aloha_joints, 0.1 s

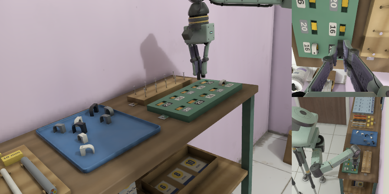R joints 82 107 -71 116 -65 99 -55, 601 -130 68, 0 1 -100, 100 9 0, 11. Torso joints 558. Base. Camera 150 525 268, 71 -62 -33, -68 -72 -13
[1.424, 1.872, -1.232, 2.027, -1.138, 1.724, -0.968, 0.09, 0.558, 0.000, 0.000, 0.000]

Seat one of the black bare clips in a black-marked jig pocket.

[1.448, 1.869, -1.257, 2.018, -1.163, 1.716, -0.932, 0.06, 0.558, 0.000, 0.000, 0.000]
